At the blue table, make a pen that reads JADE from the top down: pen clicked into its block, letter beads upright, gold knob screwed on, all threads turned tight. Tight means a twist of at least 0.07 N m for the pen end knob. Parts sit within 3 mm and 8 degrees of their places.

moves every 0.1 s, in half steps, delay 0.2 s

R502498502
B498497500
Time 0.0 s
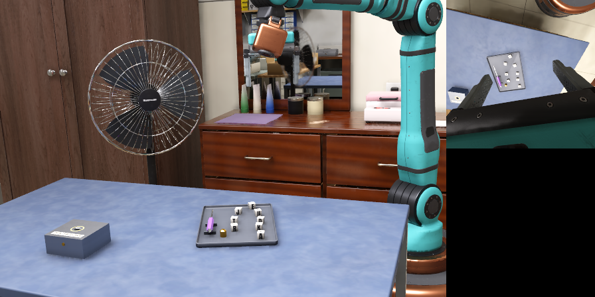C513 R530538591500600500600500504110

B495489500
B489478500
B484467500
B480457501
B476450501
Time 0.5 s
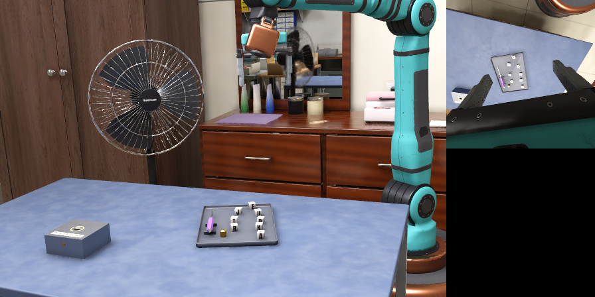C513 R523538594500600500600500504110

B474445500
B472443500
B472442501
B473444501
B475448500
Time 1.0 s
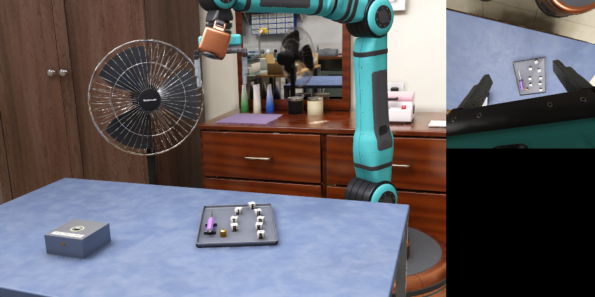C513 R494538606500600500600500504110

R504496502 B478455500
B482463500
B487473500
B492483500
hold
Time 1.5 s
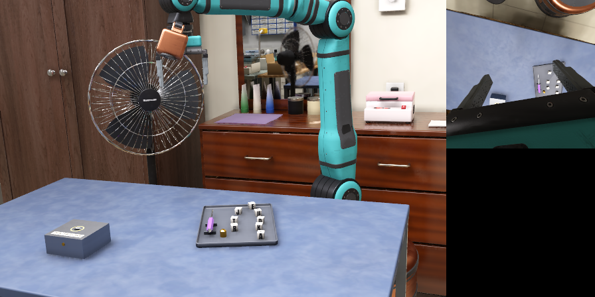C513 R469538617500600500600500504110

hold
hold
hold
R500498504500546500500
R502498502500592500500
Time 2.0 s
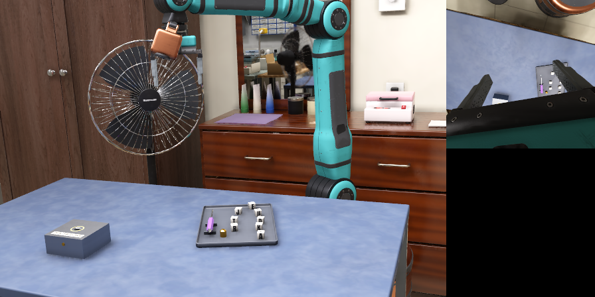C513 R467538618500600500600500504110

R502496502500628500500
R502498502500640502500
R502498502500642502500
R502498502500642502500
R502496502500642500500
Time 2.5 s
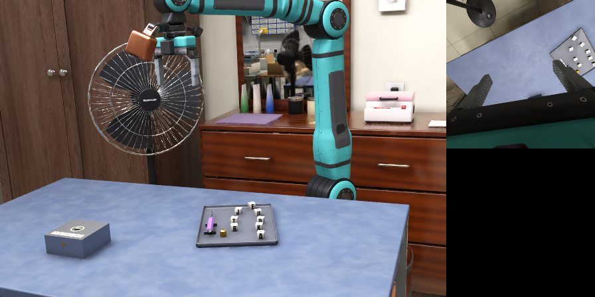C513 R466538618500600500578500437110

R502496502500642500500
R502496502500642500500
R504500500500636500460
R507512487500604498460
R513528469496568496460
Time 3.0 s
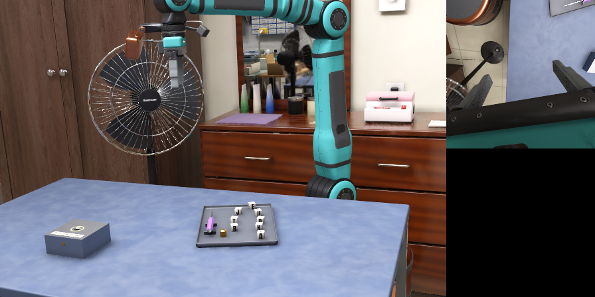C513 R467538618500600500485500401110

R519550444492544495460
R524566426489538493460
R529576413487538493480
R530580407485540491500
R532582405483542491500
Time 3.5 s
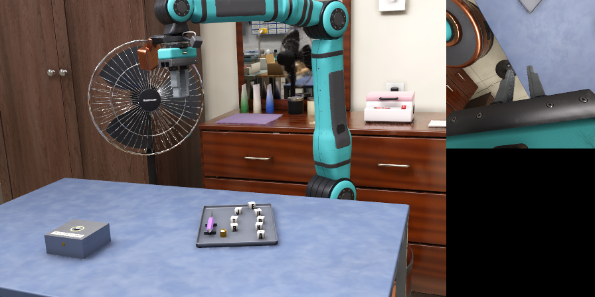C513 R470547608503600495440498420023

R532582405483542491500
R532582405483542491500
R530582403483542491500
R530584403483542491500
R530584403483544491500
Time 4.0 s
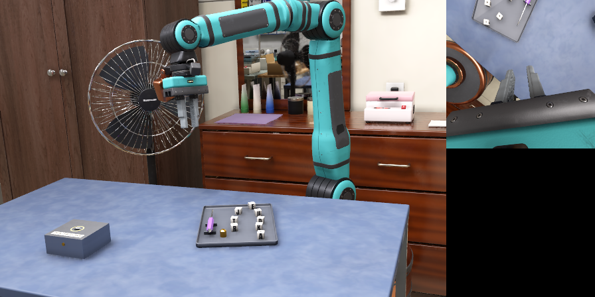C513 R476565588506598483419495442023

R528582405481544492500
R530582405481542492500
R528582405483542491500
R528580403483542491500
R526578407483542491500
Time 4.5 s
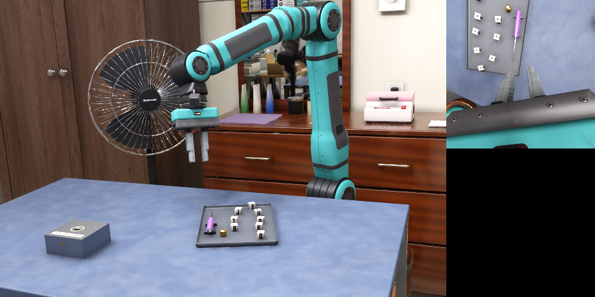C513 R481583567504595470405495471023

R524574412483540493500
R522562428487532493500
R517546444490524495500
R509526467494514497500
hold
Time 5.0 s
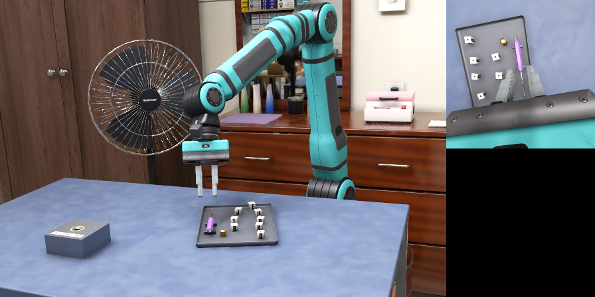C513 R486599549500592460400499499023

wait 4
R502496502
R504494504
hold
hold
hold
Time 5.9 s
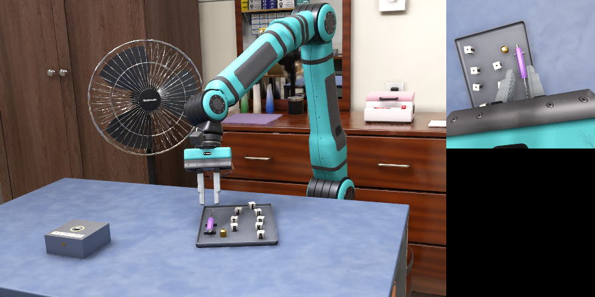C513 R487601546499591458400500503023

hold
R500512498498500502500
R500526496
R500540496
R500546498
R500544500
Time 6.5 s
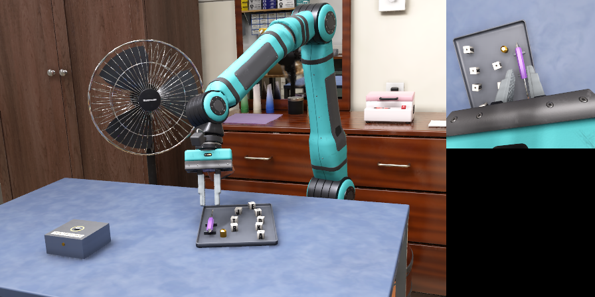C513 R487603546499591458400500503023

R502540500500502500500
R502524500
R502512502
hold
R500498502500500500477
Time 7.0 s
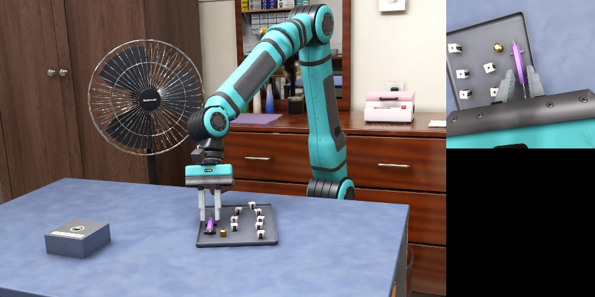C513 R487612545498591458400500504023

hold
hold
hold
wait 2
R500472502502498502500
R498448502504496504500
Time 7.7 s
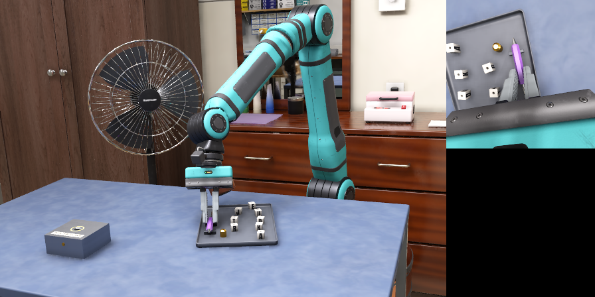C513 R487613545498591458400500504012

R486430501513490509500
R470426497523484516500
R453442494530480520500
R445460491534478523500
R441472491534478523500
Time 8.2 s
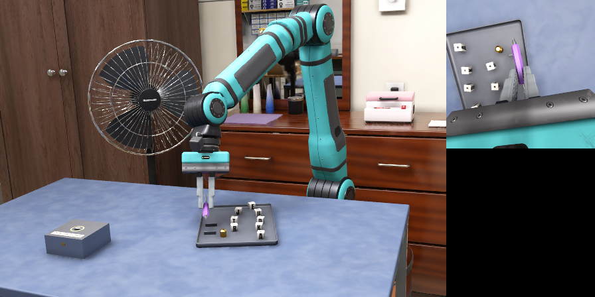C513 R484602545495594466400494497012

R439476489536478525500
R439476489536478525500
R439476489536476525500
R437476489536476523500
R437476489536476523500
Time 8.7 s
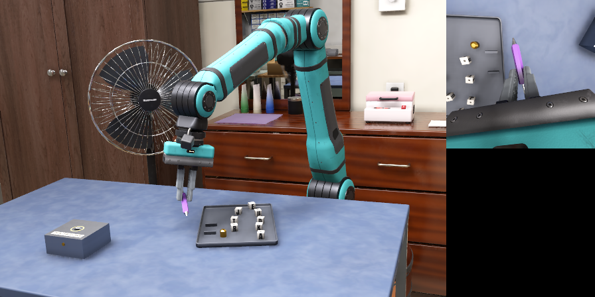C513 R471596542483598489405481477012

R437476487536476523500
R439476487534476525500
R439474487534476525500
R439474489534476525500
R437472487536478525500
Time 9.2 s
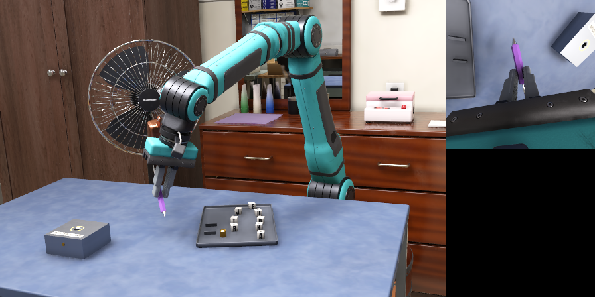C513 R457592540468594510414475455012

R437474487536478525500
R437474485536476525500
R437476485534476525500
R435480486534476525500
R432482484536476525500
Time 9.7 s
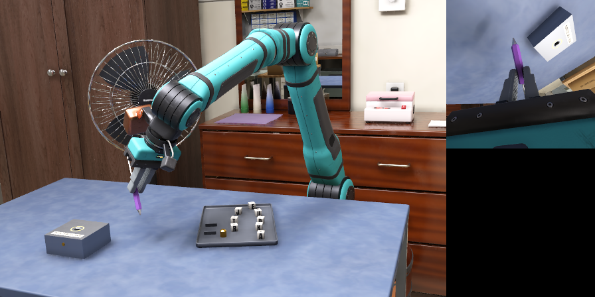C513 R444587537449582526428476434012

R430486482536476525500
R428488480536476523500
R428490480534476523500
R428492480534476525500
R430492480534476525500
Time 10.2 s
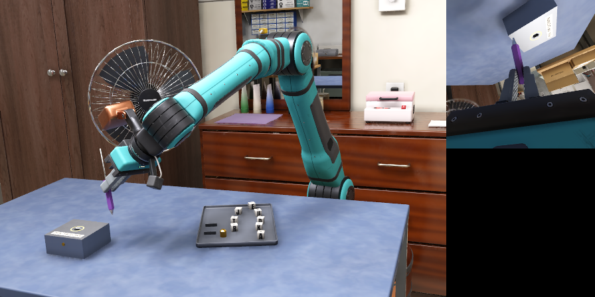C513 R429584533432564535444485418012

R434496480532478523500
R448508484526482518500
R467522489517488513500
R484520495
R494510499504496504500
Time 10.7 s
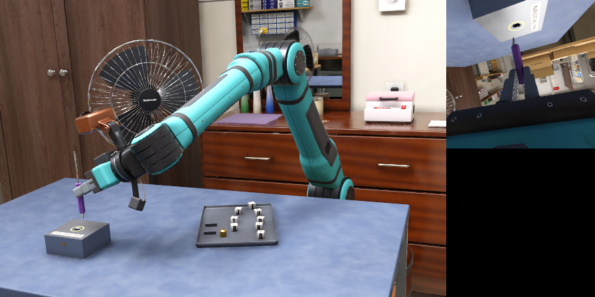C513 R415585528418545536459498409012

R500502502
hold
hold
hold
R498510498
R496522496
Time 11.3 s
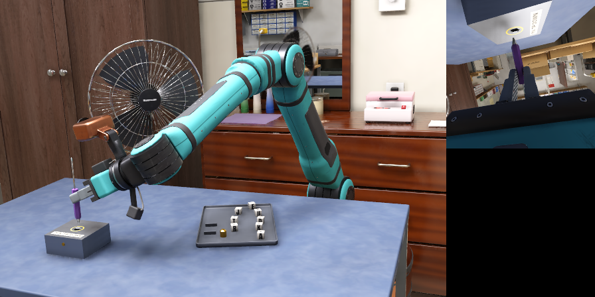C513 R414587528416542535461500408012

R496532496
R500532498
R502528500
R502526502
R502518502
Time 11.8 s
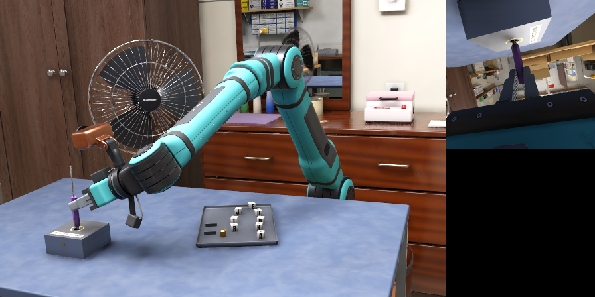C513 R413592527416542535461500408012

hold
hold
hold
hold
R502508502
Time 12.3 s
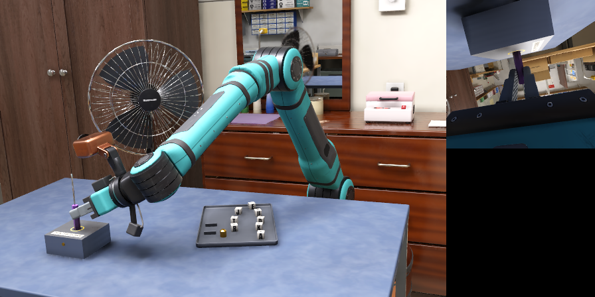C513 R413596527416542535461500408012

R502520502
R502528502
R502528502
R502518502
R502514502
R502504502
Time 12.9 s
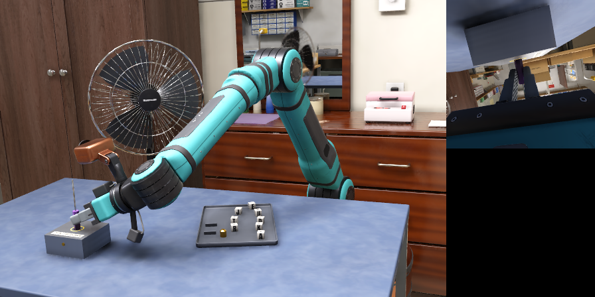C513 R413600527416541535461499408012

R500494502
R502490502
R502490502
hold
hold
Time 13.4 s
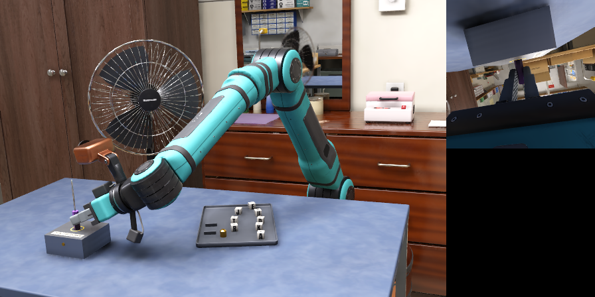C513 R413600527416542535461500408012

R502494502498500500516
R502496502
hold
R502502502
hold
R502498502
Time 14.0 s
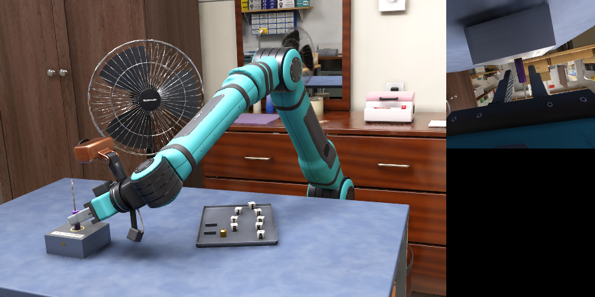C513 R413599527416542535461499408028

hold
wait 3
R522490494
R545484490500500498500
R580480495499494494500
R601482511499490488500
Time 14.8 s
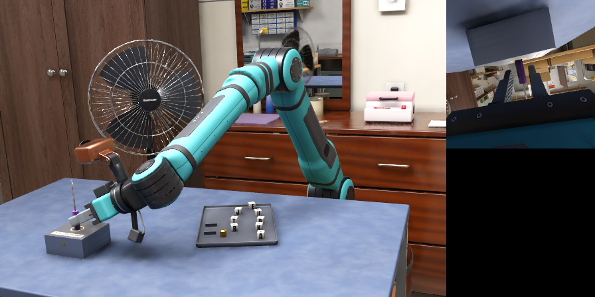C513 R414599526416542535461499408028

R614486536498484480500
R617494556498478476500
R616498568498476472500
R619500572498476472500
R619502572498476472500
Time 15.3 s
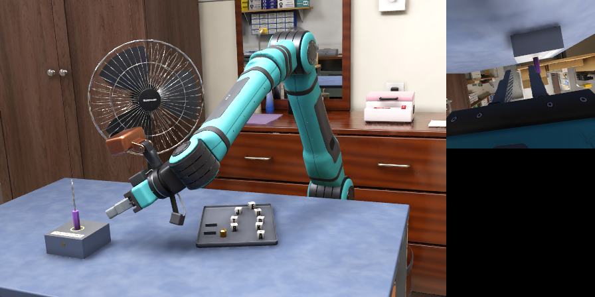C513 R436597531418551526471502404028

R619502574500476472500
R619502574499476470500
R619500574497474470500
R619500574497474470500
R621500574498476472500
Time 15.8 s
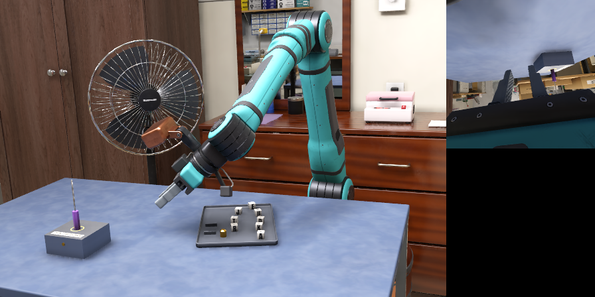C513 R460598546427567512489506401028

R621500574498476472500
R621502572498476472500
R621506572498476472500
R621512572500476472500
R618518568500478474500
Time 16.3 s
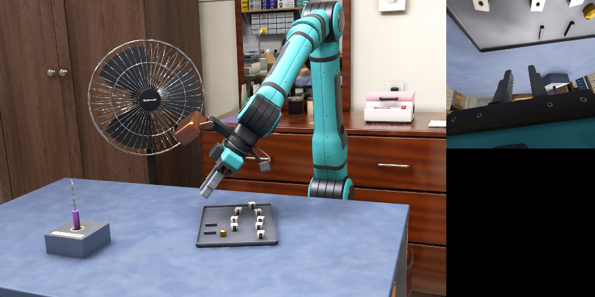C513 R485599561440580498509504400028

R612522563498480476500
R595524550498484480500
R572520538499488484500
R544514522
R521506512
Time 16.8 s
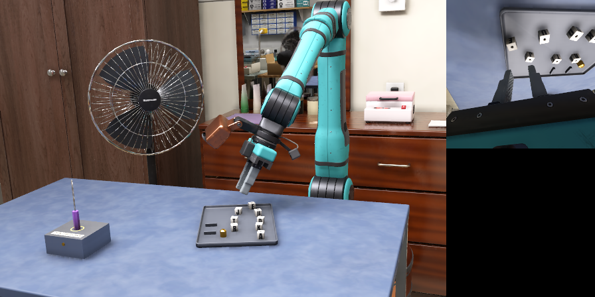C513 R508603574455589489524500403028

hold
hold
hold
R502512500
R502528500
R502538500
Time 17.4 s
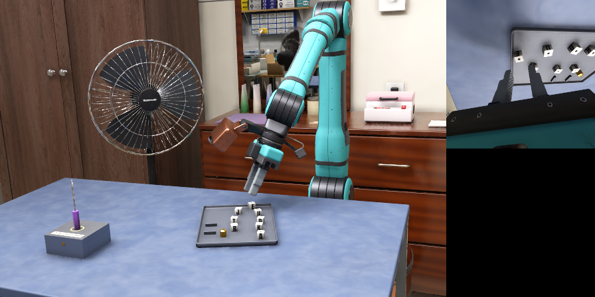C513 R512605576458590488526500403028

R500538502
R500526502
hold
hold
R502498502500500500472
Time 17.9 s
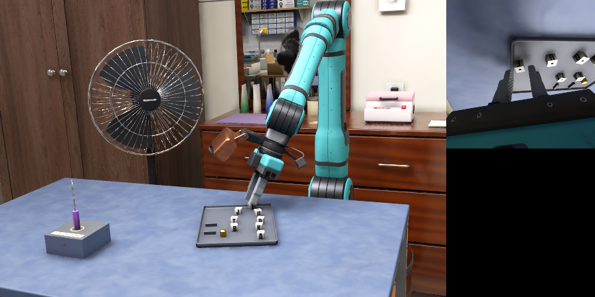C513 R512612576458590489526500403028

hold
hold
hold
hold
hold
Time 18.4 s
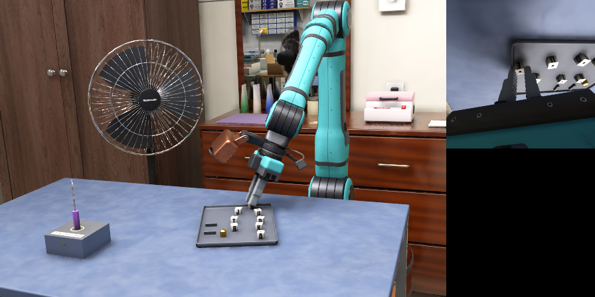C513 R512612576458590489526500403015

R498474500500498500500
R492450497500494500500
R469426485500488500500
R443418473500482500500
R414422457500476500500
R397432449500472500500
R387440444498472502500
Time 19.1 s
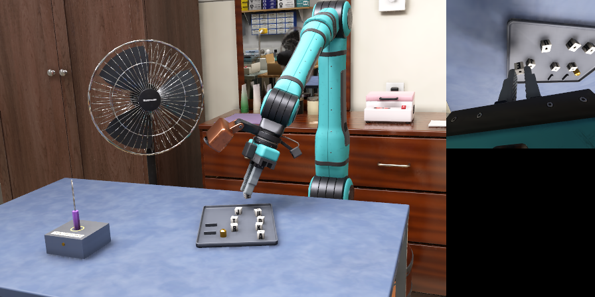C513 R507602574459590486531500405015

R385442444498470502500
R385442444498470502500
R385442444498470502500
R385442444498470502500
R385444444498470502500
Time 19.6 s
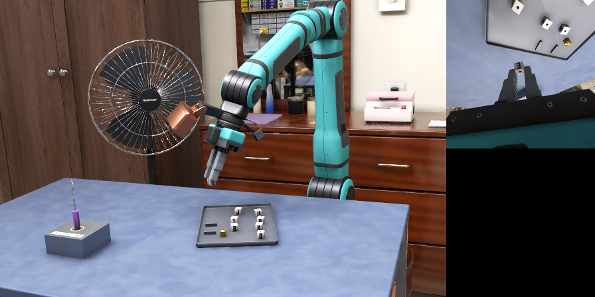C513 R485590562463590478550500414015

R385444444498470502500
R387444444500470500500
R387444444500470500500
R387446444498470500500
R385450442498470502500
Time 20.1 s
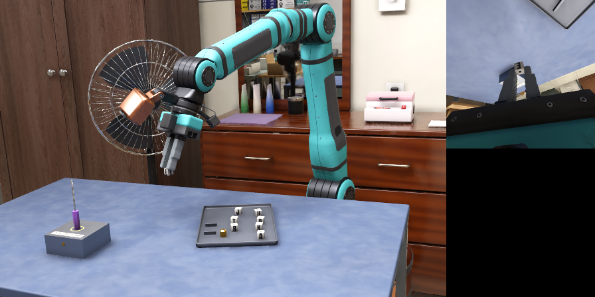C513 R460579550469590471568500427015

R383456442498470502500
R381466442498470502500
R380476440498470500500
R383484442498470500500
R389494445498472500500
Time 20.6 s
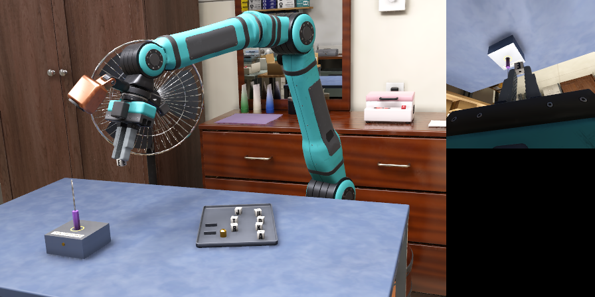C513 R436569537476590465583500444015

R414510457498478502500
R441522473498486502500
R473518486
hold
R498500500
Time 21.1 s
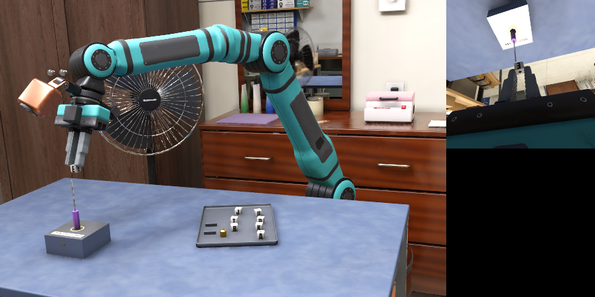C513 R414570526483590460592500460015

hold
hold
R500502502500498500500
R500506502
R500508502
R502510502
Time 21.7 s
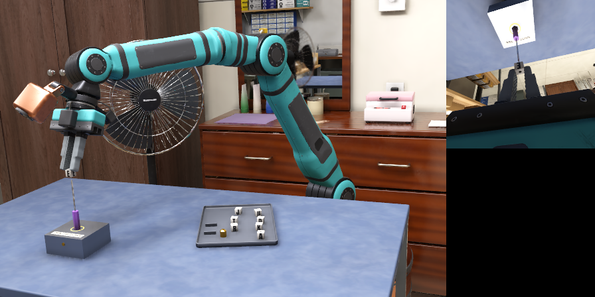C513 R413571526483590460592500461015

R502508504
R502508504
R502504502
hold
hold
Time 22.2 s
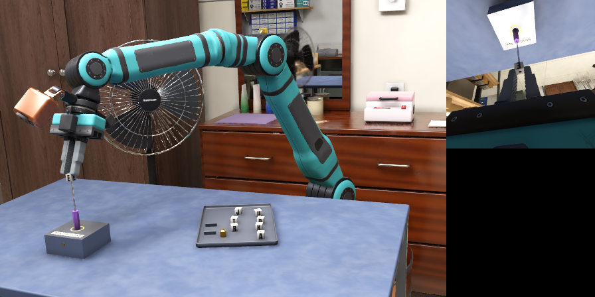C513 R413574526483590460592500461015

hold
R500516502
R500538502
R500562502
R502572504
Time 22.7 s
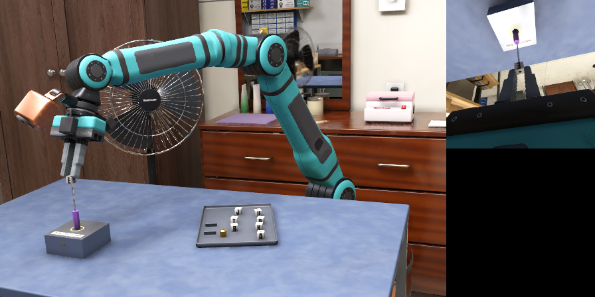C513 R413576526483590460592500461015

R502570504
R502558504
R502536502
R502516502500500500513
hold
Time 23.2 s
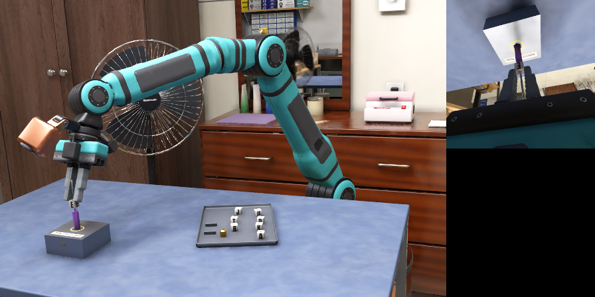C513 R413590526483590460592500461015

hold
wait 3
R510490521
R524484540
R553482558
R581486559500498500500
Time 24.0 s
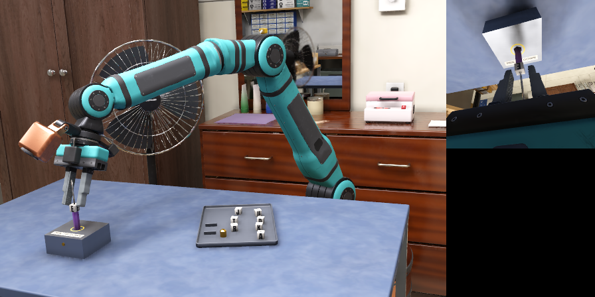C513 R413591526483590460592500461028

R608498547500496500500
R623508533
R630514523500496500500
R634518519500494498500
R636518518
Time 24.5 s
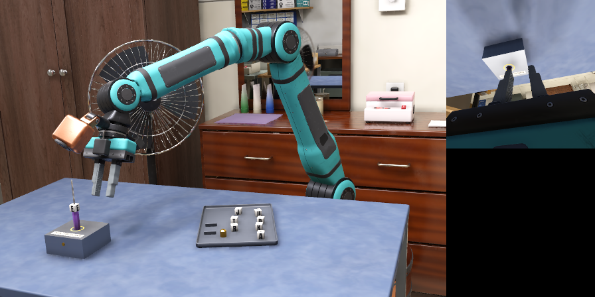C513 R429590536483590459593500463028

R636518518500494498500
R636516518
R634516519500494500500
R634516519
R634516517500494500500
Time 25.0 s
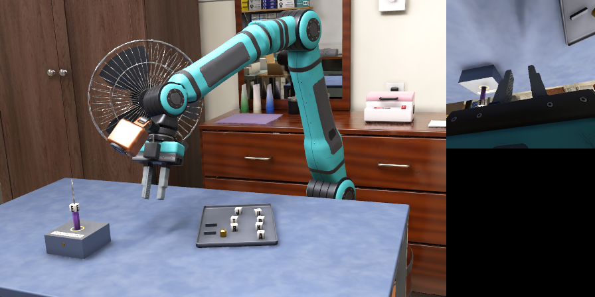C513 R460595540485590459594500466028

R634518517
R634518519500494500500
R634520521
R634522521500494498500
R628528523
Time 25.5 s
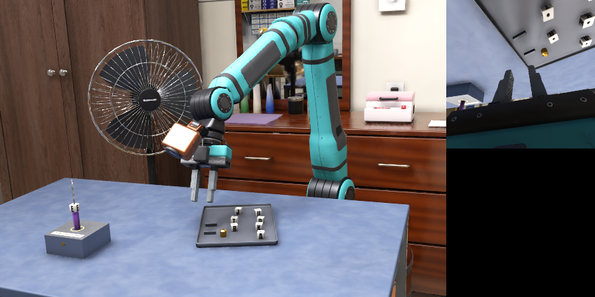C513 R485599543486590458595500469028

R620530522500496498500
R598526520
R576522516500498500500
R545512512500498500500
hold
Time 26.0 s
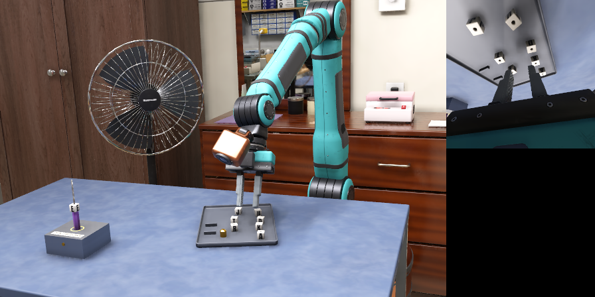C513 R511605547488590458596500472028

hold
hold
hold
R502512502
R502528502500502500500
R502540502
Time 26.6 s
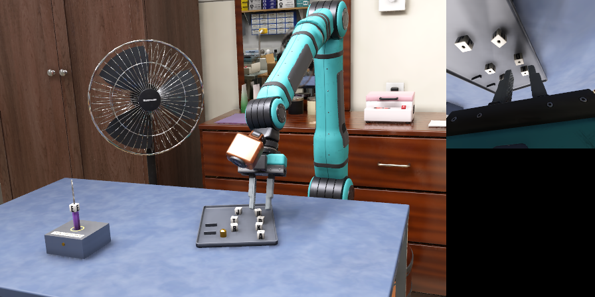C513 R516607548488590458596500473028

R502538502
R502526502
hold
hold
R502498502500500500472
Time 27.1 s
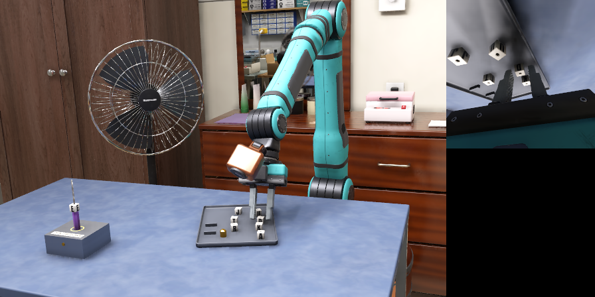C513 R517614548488590458596500472028

hold
hold
hold
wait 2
R498474500
R492450499
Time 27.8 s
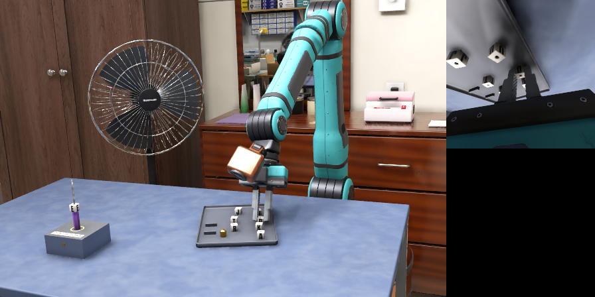C513 R517614548488590458596500472015

R469426495498502500500
R443418491
R414422483500504500500
R394432479
R383440476500504500500
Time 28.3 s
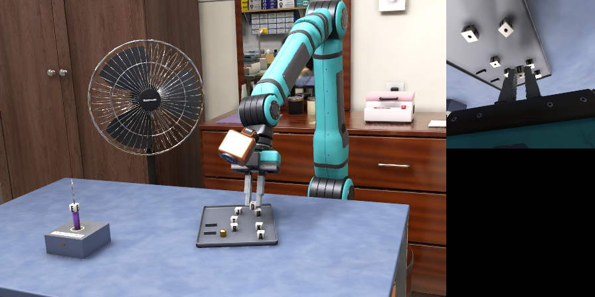C513 R511603547488590457596500471015

R379442474
R379442474500504502500
R380442476500504502500
R382442476500504502500
R380442476500504502500
